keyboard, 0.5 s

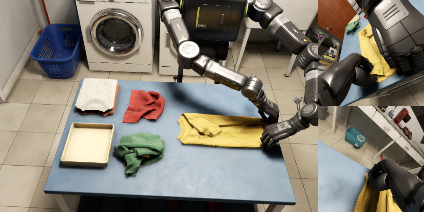R 501 1019 883, 0 100 -1, 99 0 -14, 0, tips 17 51 117, 20 61 124, 4 58 122, -13 62 122, -28 64 109. L 490 1015 755, -1 100 0, 100 1 0, 15, tips 15 -31 124, 21 -62 125, 4 -61 126, -12 -61 121, -28 -64 110. Base. Camera 1034, 1 73 69, 100 -2 0

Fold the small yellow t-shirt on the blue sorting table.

R> a6 w1 thumb 0 5 -3 index 0 -5 -2 middle 1 -4 -1 ring 0 -4 0 little 1 -4 0 L> a7 x15 thumb 0 -7 0 index 0 8 0 middle 0 8 0 ring 0 8 0 little 0 10 -1
